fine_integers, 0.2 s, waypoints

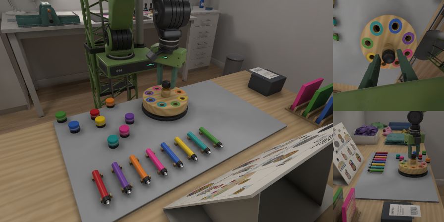R 675 -79 106, 0 0 -100, -86 -50 0, 42. Base. Camera 1202 -453 442, -66 48 -57, 55 83 6
67535,-7898,10620,27222,-15653,-15,4180,0,0,0

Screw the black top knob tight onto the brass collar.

67517,-7920,10599,27207,-15680,-15,256,0,0,0
